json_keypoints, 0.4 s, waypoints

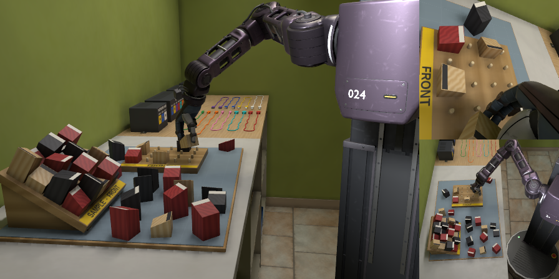R 81 -548 93, 5 27 -96, -17 -95 -27, 34, tips 13 16 104, 19 63 105, 5 63 105, -8 35 48, -18 34 43. Base. Camera 877 276 393, -71 -66 -25, -67 74 -2
{"arm": {"points": [74.8, -579.7, 208.6, 85.1, -522.0, 100.4, 76.1, -573.3, 85.8], "thumb": [12.6, 16.0, 104.3], "index": [19.4, 62.5, 105.1], "middle": [5.5, 62.8, 104.5], "ring": [-8.4, 35.4, 47.5], "little": [-18.2, 34.4, 42.9]}, "base": [0.0, 0.0, 0.000]}

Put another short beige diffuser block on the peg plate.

{"arm": {"points": [28.0, -579.4, 212.1, 49.3, -559.2, 94.1, 21.0, -586.0, 90.9], "thumb": [15.0, 46.0, 94.3], "index": [17.9, 46.2, 101.2], "middle": [4.9, 47.5, 99.6], "ring": [-8.4, 35.4, 47.4], "little": [-17.7, 33.9, 43.2]}}
